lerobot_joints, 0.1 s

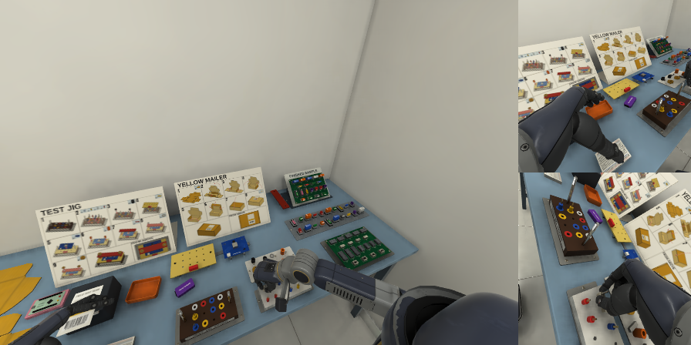R joints 80 51 -115 108 46 -47 -2, 399 -155 41, 0 0 -100, 74 67 0, 0, tips 15 36 124, 16 56 126, 6 43 70, -10 40 61, -21 39 56. L joints 100 38 -77 95 89 -77 -27, 412 303 147, 0 -56 -83, -94 29 -19, 96, tips 15 12 123, 21 -106 124, 4 -106 125, -13 -107 122, -28 -104 102. Torso joints 651. Base. Camera 117 -31 715, 80 -30 -53, -35 -94 0
{"right_j1.pos": 80.0, "right_j2.pos": 50.6, "right_j3.pos": -115.3, "right_j4.pos": 108.5, "right_j5.pos": 45.9, "right_j6.pos": -46.5, "right_j7.pos": -2.4, "right_grip.pos": 0, "right_thumb_x.pos": 15.3, "right_thumb_y.pos": 35.6, "right_thumb_z.pos": 124.3, "right_index_x.pos": 16.2, "right_index_y.pos": 55.9, "right_index_z.pos": 125.7, "right_middle_x.pos": 6.5, "right_middle_y.pos": 43.4, "right_middle_z.pos": 69.7, "right_ring_x.pos": -10.0, "right_ring_y.pos": 40.5, "right_ring_z.pos": 61.4, "right_little_x.pos": -20.6, "right_little_y.pos": 39.2, "right_little_z.pos": 56.0, "left_j1.pos": 100.0, "left_j2.pos": 38.2, "left_j3.pos": -76.5, "left_j4.pos": 94.5, "left_j5.pos": 89.5, "left_j6.pos": -76.9, "left_j7.pos": -27.1, "left_grip.pos": 100, "left_thumb_x.pos": 15.1, "left_thumb_y.pos": 12.0, "left_thumb_z.pos": 123.1, "left_index_x.pos": 21.1, "left_index_y.pos": -105.7, "left_index_z.pos": 124.2, "left_middle_x.pos": 4.0, "left_middle_y.pos": -106.2, "left_middle_z.pos": 125.3, "left_ring_x.pos": -12.5, "left_ring_y.pos": -106.9, "left_ring_z.pos": 121.5, "left_little_x.pos": -28.1, "left_little_y.pos": -104.4, "left_little_z.pos": 102.2, "t1.pos": 651.1, "forward.pos": 0.0, "left.pos": 0.0, "turn_left.pos": 0.0}

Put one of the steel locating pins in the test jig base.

{"right_j1.pos": 79.3, "right_j2.pos": 51.7, "right_j3.pos": -113.3, "right_j4.pos": 110.3, "right_j5.pos": 46.9, "right_j6.pos": -48.6, "right_j7.pos": -1.5, "right_grip.pos": 0, "right_thumb_x.pos": 16.1, "right_thumb_y.pos": 43.0, "right_thumb_z.pos": 122.4, "right_index_x.pos": 17.2, "right_index_y.pos": 48.2, "right_index_z.pos": 123.6, "right_middle_x.pos": 6.5, "right_middle_y.pos": 43.4, "right_middle_z.pos": 66.7, "right_ring_x.pos": -10.0, "right_ring_y.pos": 40.5, "right_ring_z.pos": 58.4, "right_little_x.pos": -20.7, "right_little_y.pos": 39.2, "right_little_z.pos": 54.6, "left_j1.pos": 100.0, "left_j2.pos": 38.2, "left_j3.pos": -76.5, "left_j4.pos": 94.5, "left_j5.pos": 89.5, "left_j6.pos": -76.9, "left_j7.pos": -27.1, "left_grip.pos": 100, "left_thumb_x.pos": 15.1, "left_thumb_y.pos": 12.0, "left_thumb_z.pos": 123.1, "left_index_x.pos": 21.1, "left_index_y.pos": -105.7, "left_index_z.pos": 124.2, "left_middle_x.pos": 4.0, "left_middle_y.pos": -106.2, "left_middle_z.pos": 125.3, "left_ring_x.pos": -12.5, "left_ring_y.pos": -106.9, "left_ring_z.pos": 121.5, "left_little_x.pos": -28.1, "left_little_y.pos": -104.4, "left_little_z.pos": 102.2, "t1.pos": 651.1, "forward.pos": 0.0, "left.pos": 0.0, "turn_left.pos": 0.0}
